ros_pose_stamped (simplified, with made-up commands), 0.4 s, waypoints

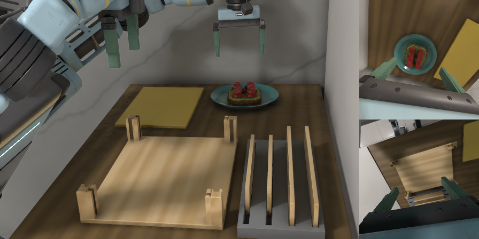R 430 45 293, 0 0 -100, 0 100 0, 110. L 595 521 160, 1 -1 -100, -99 -15 -1, 110. Base. Camera 765 -873 557, -23 89 -39, 97 22 -6
right_pose: {position: {x: 0.4296, y: 0.0449, z: 0.2927}, orientation: {x: 0.000, y: 1.000, z: 0.000, w: 0.000}}
right_gripper: {position: 0.1100}
left_pose: {position: {x: 0.5952, y: 0.5210, z: 0.1601}, orientation: {x: -0.759, y: 0.651, z: -0.006, w: 0.001}}
left_gripper: {position: 0.1100}
base: {forward: 0.0000, left: 0.0000, turn_left: 0.000}

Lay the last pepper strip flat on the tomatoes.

finished: true
